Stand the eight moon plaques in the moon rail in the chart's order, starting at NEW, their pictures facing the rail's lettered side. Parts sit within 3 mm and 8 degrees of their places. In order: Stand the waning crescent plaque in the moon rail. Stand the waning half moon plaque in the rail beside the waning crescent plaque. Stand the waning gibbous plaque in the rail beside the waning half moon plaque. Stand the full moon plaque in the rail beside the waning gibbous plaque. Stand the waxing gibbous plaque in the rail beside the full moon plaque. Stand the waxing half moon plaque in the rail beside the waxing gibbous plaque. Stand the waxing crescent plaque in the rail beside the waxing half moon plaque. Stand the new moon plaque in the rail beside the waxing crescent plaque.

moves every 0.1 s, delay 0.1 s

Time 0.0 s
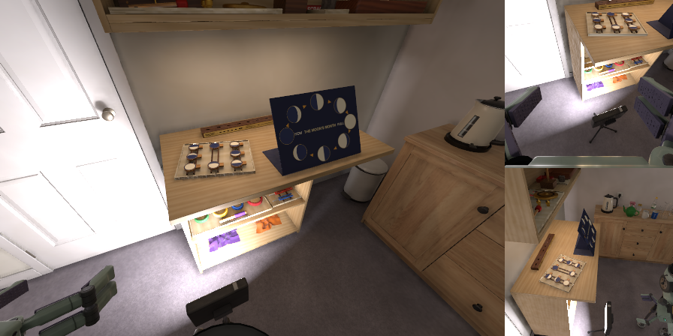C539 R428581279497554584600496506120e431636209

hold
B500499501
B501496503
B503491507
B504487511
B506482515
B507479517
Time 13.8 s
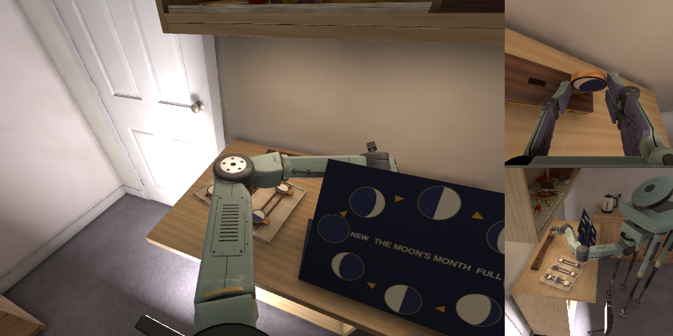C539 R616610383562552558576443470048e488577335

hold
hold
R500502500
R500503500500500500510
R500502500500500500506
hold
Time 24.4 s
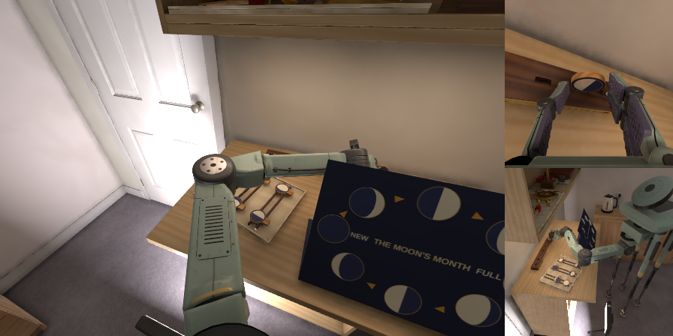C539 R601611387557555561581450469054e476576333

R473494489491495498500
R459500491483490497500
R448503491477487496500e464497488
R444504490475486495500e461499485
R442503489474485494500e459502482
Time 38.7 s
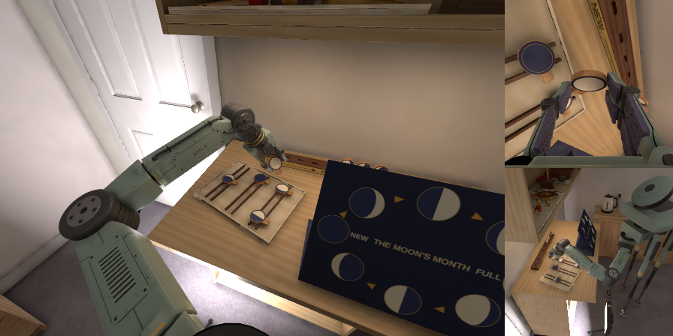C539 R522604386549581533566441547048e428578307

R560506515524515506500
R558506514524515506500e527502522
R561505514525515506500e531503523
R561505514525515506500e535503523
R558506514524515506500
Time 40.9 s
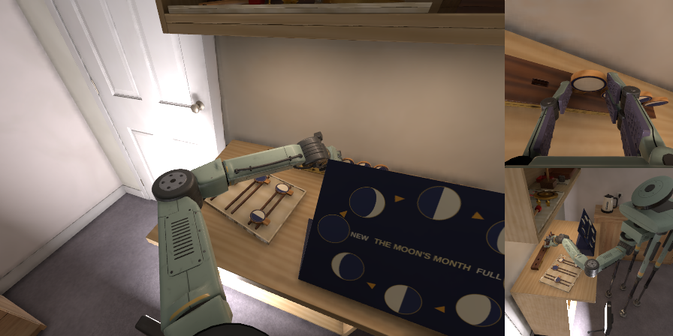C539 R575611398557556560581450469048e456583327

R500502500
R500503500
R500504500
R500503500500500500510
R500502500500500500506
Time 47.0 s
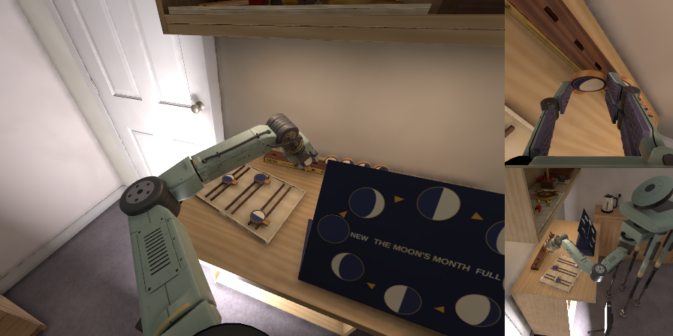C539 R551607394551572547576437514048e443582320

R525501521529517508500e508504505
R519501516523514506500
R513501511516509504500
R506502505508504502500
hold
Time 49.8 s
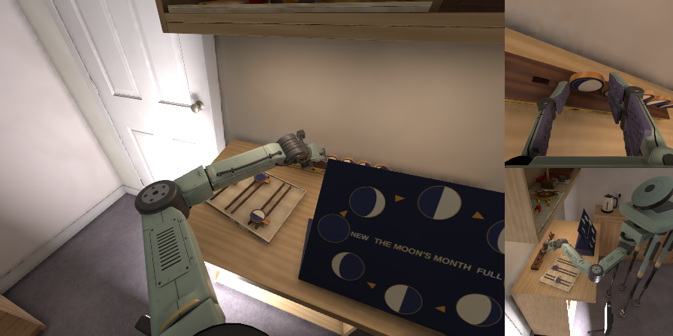C539 R561611402557556560581450469054e447587322

R487488486498499499504
R479493478488493496500
R470500470477487493500
R462504463470482491500e477495482
R459504459466480490500e475495479
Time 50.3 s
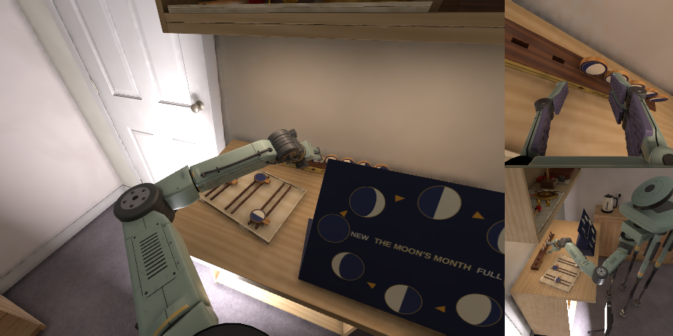C539 R551607393555562556580442486058e439585316

R458504457464480490500e475499477
R459504457464480490500e476501476
R459504457464479490500e475503473
R459504457464479491500e478505473
R459503457463479491500e477507469
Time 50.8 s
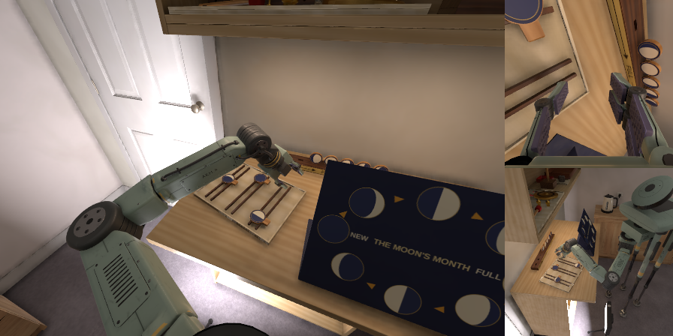C539 R529610370552580530561441553058e425586303

R460502457464479491500e477508466
R459502456464478491500e478510463
R461502459465479491500e481509463
R470501467472484493500e485507468
R479501478480489495500e491505478
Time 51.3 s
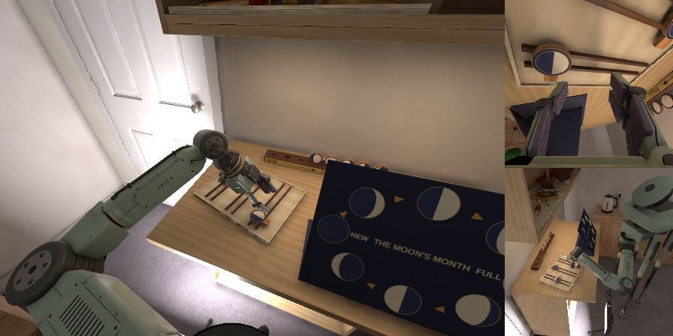C539 R509611349559581503527477594058e413591284

R490500489490495498500
hold
hold
hold
hold
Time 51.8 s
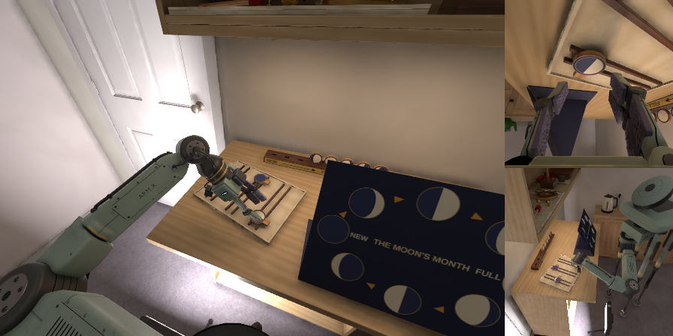C539 R502611341564577492512499599058e410592277

R501511501499500500500
R501520501
R500518501
R500511500
R500506499
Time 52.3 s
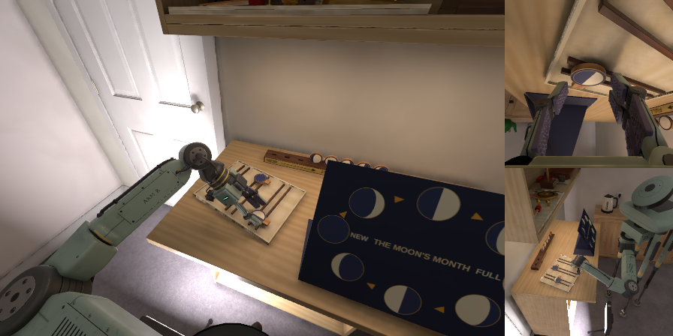C539 R502617342564576491512501599058e411596277

R500503500500500500460
R500501500500500500460
R500500500500500500460
R500500500500500500460
R500500500500500500490
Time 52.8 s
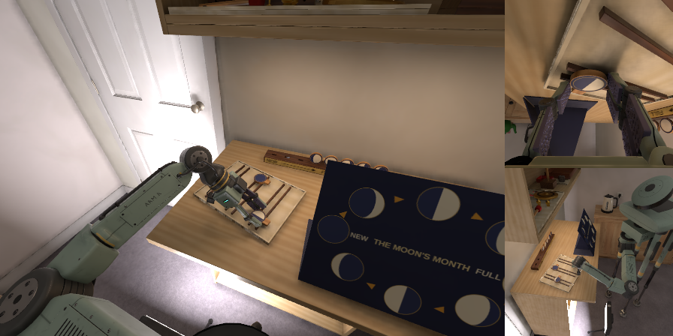C539 R502619342564576492513500599051e411597277

R500500500500500500490
R500500500500500500490
hold
R500499500
R500493500e499492501
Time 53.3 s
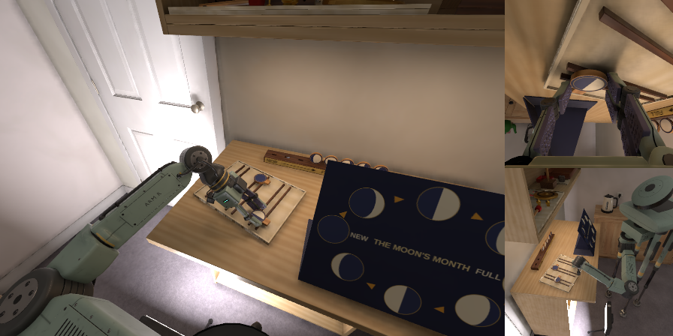C539 R502619342564576492513500599048e411597277

R501487502502501501500
R506481510510505502500
R513479520518511504500
R521483531525516506500e512485530
R526490539529518507500e514488531
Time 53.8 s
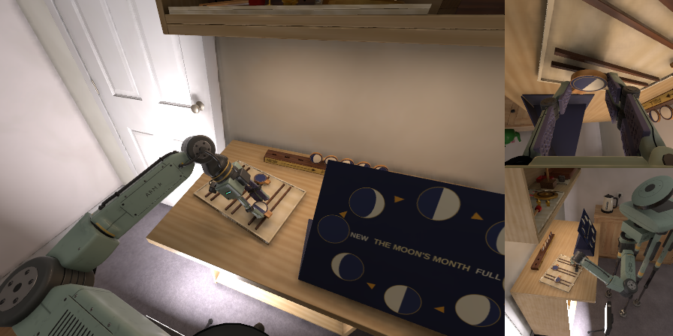C539 R505611346561579497521488597048e412592282

R528495543531518507500e518492532
R529496544531518507500e518495529
R530497545532519508500e518496527
R531499545532518508500e520498526
R532499546532518508500e521501525
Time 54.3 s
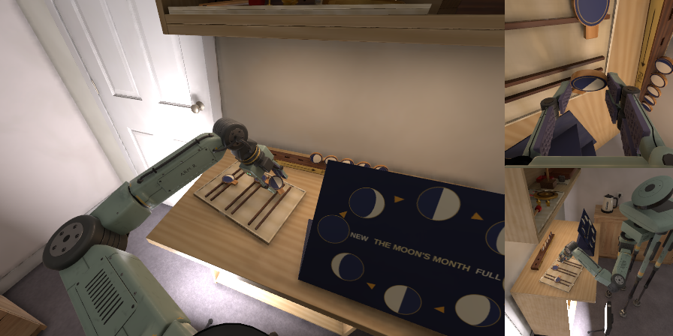C539 R518608365554582519551451570048e422587299

R531499545531518508500e520503522
R531500547532518509500e519503520
R532500547532517509500e521504520
R532500546532517509500e522506519
R532500544531517509500e521507517
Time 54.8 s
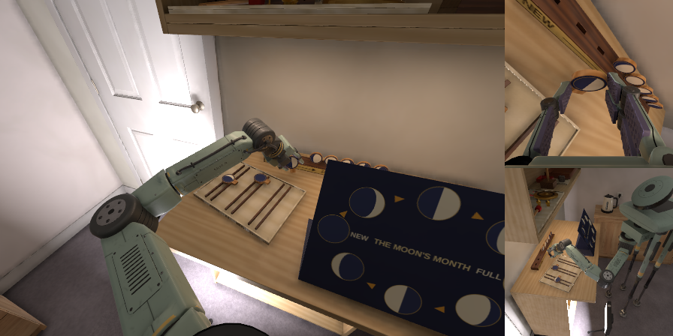C539 R536607392552570548577437508048e433587312

R524500534524513506500
R515501521516508504500
R507500510509504502500
R502501504
hold
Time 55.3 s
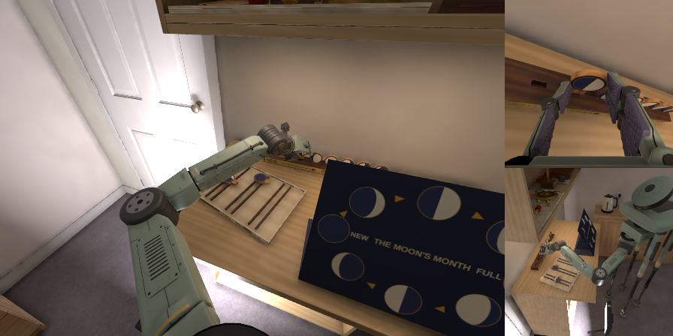C539 R548607408557556560581450470048e442589318

hold
R500503500
R500506501
R500507501500501500500
R500505500
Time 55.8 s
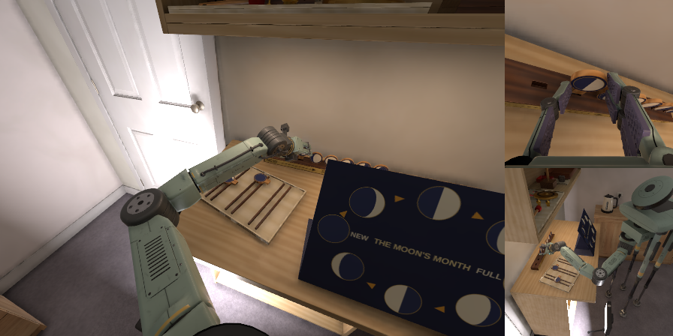C539 R548608408557556561581450470048e441590318

R500505500
R500505500
R500504500
hold
hold
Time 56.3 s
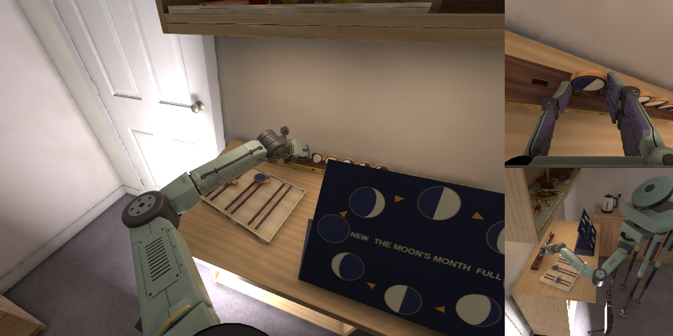C539 R548611408557556560581450469048e441592317

hold
R500501500
R500502500
R500503500
R500503500500500500510
R500502500500500500506
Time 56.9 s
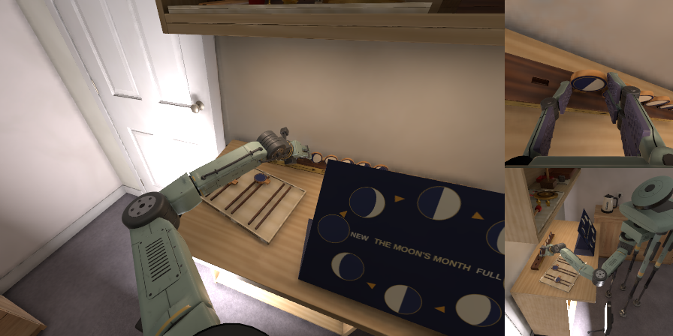C539 R548612408557556560581450469048e441592317

hold
hold
R499501500
R497498497
R494494494
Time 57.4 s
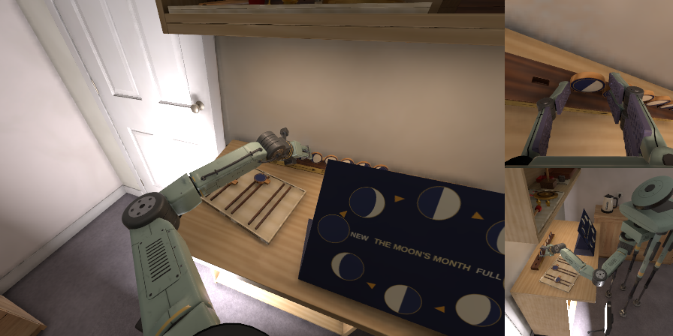C539 R547612408557556560581450469054e441593317

R490489490
R486488488498498499504
R476493488488493497500
R464500489477487494500
R455503489470482492500e486488489
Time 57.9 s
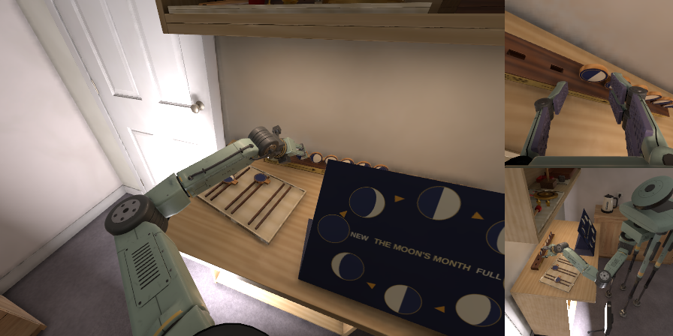C539 R538608402555561557581445481058e436590313

R451504488467480491500e487488489
R448503487465478490500e488490489
R449504486464478490500e491492492
R448504486463478490500e492491493
R449503486464479490500e493494493
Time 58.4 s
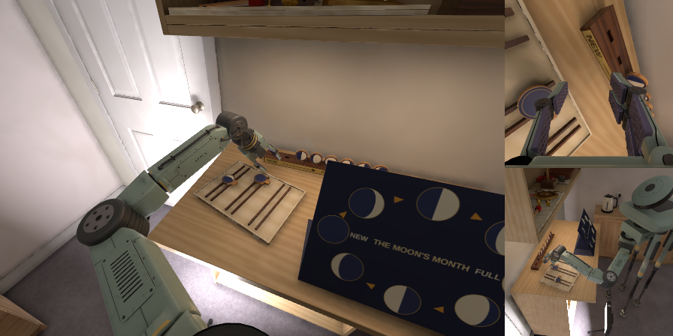C539 R512610396550580533565440548058e429586307

R449501485465478490500e494495494
R448502485465478490500e495497495
R449503485465479490500e496497496
R450503485465479491500e497498496
R461502488472483493500e499500499
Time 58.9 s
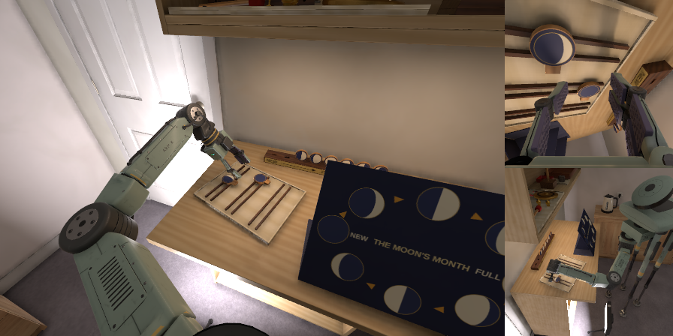C539 R485611388559581501527479594058e425584303

R476501493482489495500e500499500
R488501497491495498500
hold
hold
R500500500500500500500
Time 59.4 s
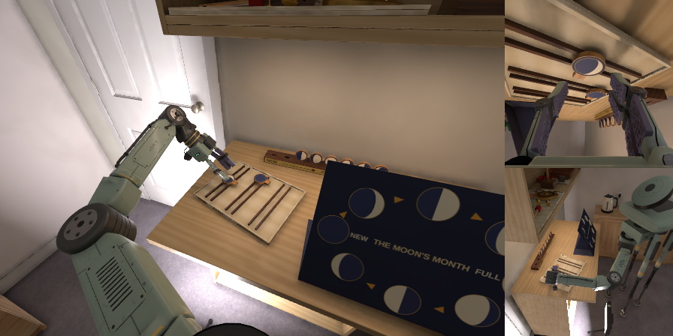C539 R475612385564577492513500599058e424584302

R500502500
R500510500500498500500
R500518500500496500500
R500518500
R500512500
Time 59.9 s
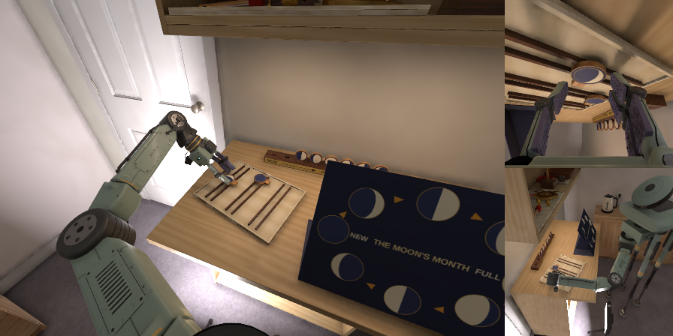C539 R475617385564577494509500600058e424587301

R500506500
R500503500500499500460
R500501500500499500460
R500500500500500500460
R499500500500501500460
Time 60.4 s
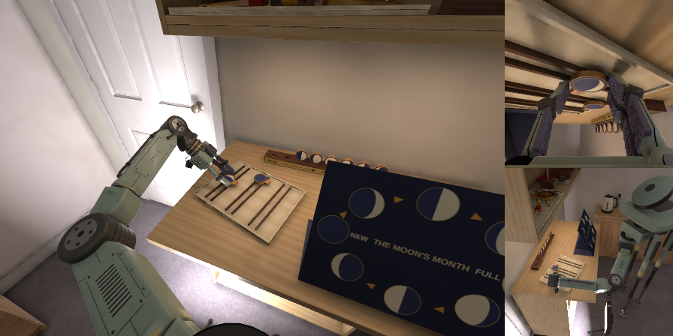C539 R475620385564576495508500600050e423589300

R500500500500500500490
R500500500500500500490
R500500500500500500490
hold
R500499500
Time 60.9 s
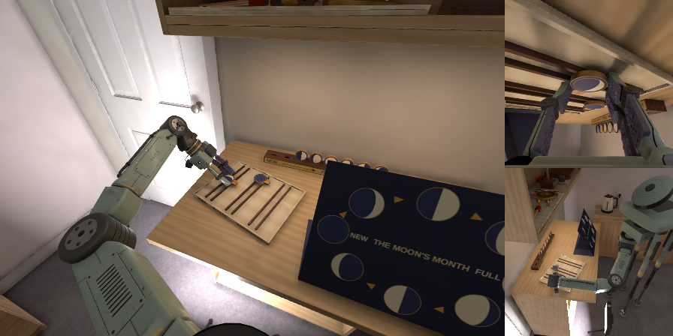C539 R475619385564576494509500600048e423589300

R500493500
R502487501502501501500e500491502
R510482505511507503500e500487502
R521480510522514506500e501489503
R531484516529518508500e502495502
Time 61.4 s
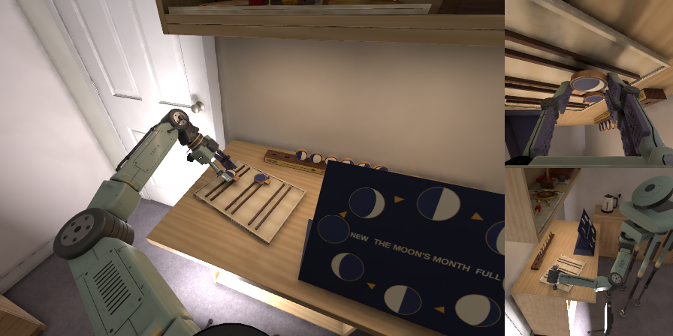C539 R478613386562579498516490598048e423586301

R539490520533520509500e504498505
R543494523535522509500e506502507
R545496523536522509500e507506508
R546497523535521509500e508510508
R547498523536521509500e509510509
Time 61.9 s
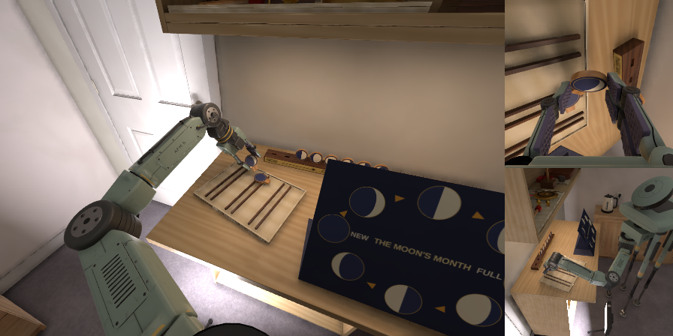C539 R497608396553582523551448568048e426584304

R547499523535521510500e510512509
R548499523536522510500e512512511
R548499523535521510500
R547499522535520509500
R537499516528516507500
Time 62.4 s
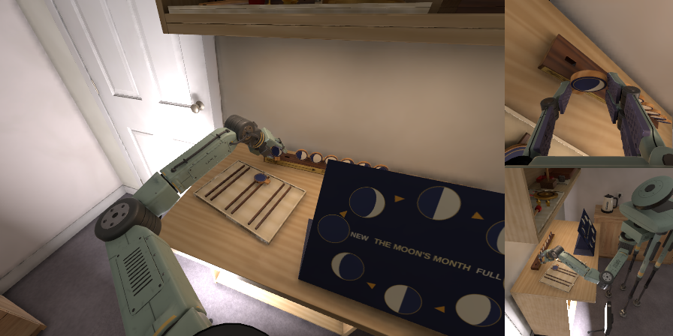C539 R525607410555565553578438495048e433590311

R525500511519511505500
R512500506510505502500
hold
R499501500500500500500
hold
